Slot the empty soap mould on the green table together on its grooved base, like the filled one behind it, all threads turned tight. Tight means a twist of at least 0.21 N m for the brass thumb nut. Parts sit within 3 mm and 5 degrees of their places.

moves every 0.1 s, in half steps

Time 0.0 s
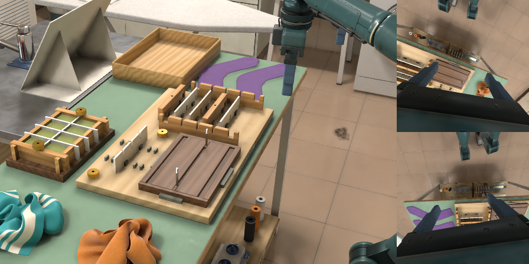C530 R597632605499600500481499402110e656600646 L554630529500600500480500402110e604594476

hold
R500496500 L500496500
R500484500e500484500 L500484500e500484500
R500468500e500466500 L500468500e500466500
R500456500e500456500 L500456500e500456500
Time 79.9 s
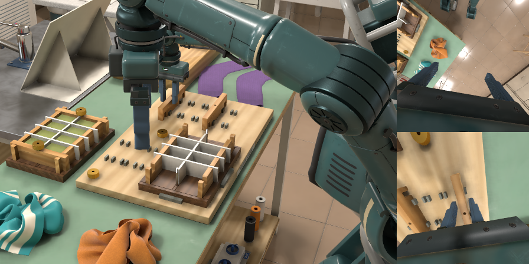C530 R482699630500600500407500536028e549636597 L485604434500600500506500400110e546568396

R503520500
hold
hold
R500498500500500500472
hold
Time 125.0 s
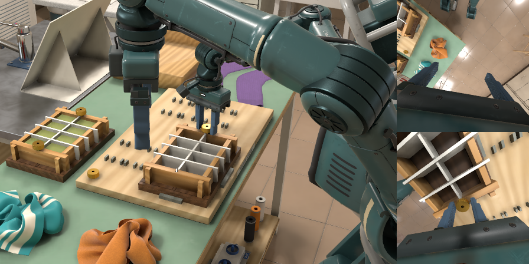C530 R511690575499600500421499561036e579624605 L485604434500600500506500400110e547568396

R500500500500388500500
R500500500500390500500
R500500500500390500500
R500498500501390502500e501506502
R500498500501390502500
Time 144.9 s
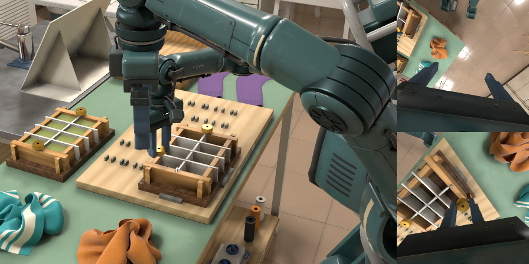C530 R483680531499600500430499429029e532641585 L485604434500600500506500400110e546568396

R530500493500462500500
R529500491500462500500
R529500491500462500500
R530500493502464499500
R526508494500470497500
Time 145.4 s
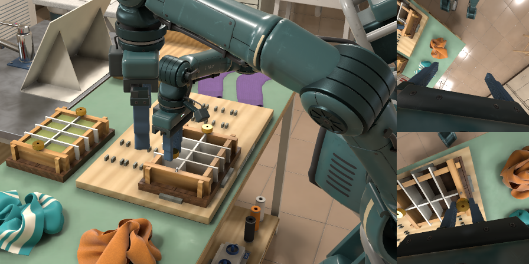C530 R491681529499600500458500409029e535641587 L485604434500600500506500400110e546568396

R519518495499478498500
R509524498500488500500
R503522500500496500500
R500516500
R500512500
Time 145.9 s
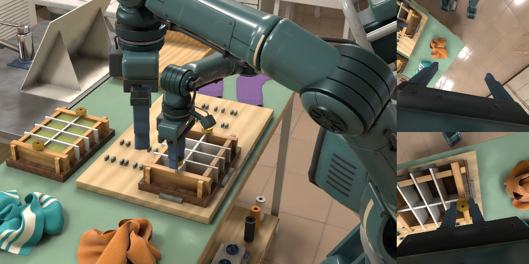C530 R493686528500600500465500406029e537643588 L485604434500600500506500400110e546568396

hold
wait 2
R500500500
R500504500498500501500
R500506500
R500506500
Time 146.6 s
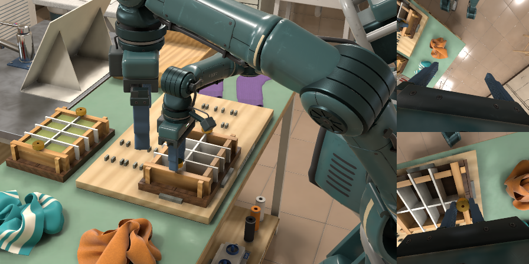C530 R493687528499600499465499406029e537643588 L485604434500600500506500400110e546568396

R500506500
R500506500
R500506500
R500506500
R500504500
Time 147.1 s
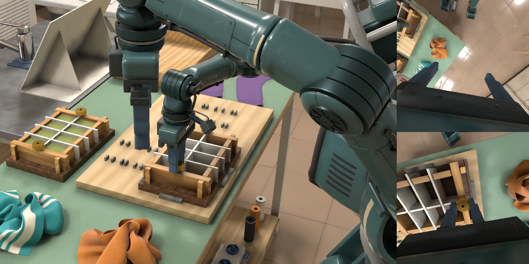C530 R493689528499600499465499406029e537644588 L485604434500600500506500400110e546568396

R500504500
R500504500500520500500
R500504500500558500500
R500504500500586500500
R500504500500596500500
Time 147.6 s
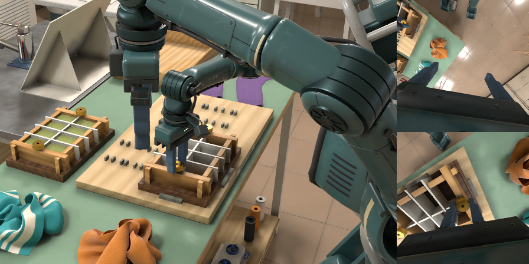C530 R493689528499600500434499425029e537644588 L485604434500600500506500400110e547568396

R500504500499596498500
R500504500499596498500
R500504500500596500500
R500504500500596500500
R500504500499596498500
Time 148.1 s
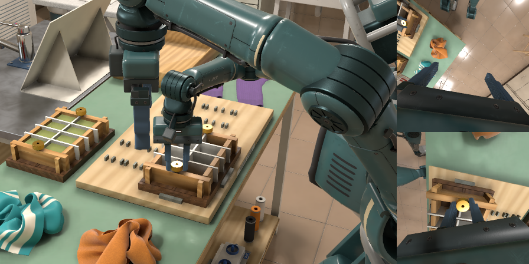C530 R493689528499600500400499503029e538646588 L485604434500600500506500400110e546568396

R500504500499596498500
R500504500500598500500
R500504500500598500500
R500504500499596498500
R500504500499596498500
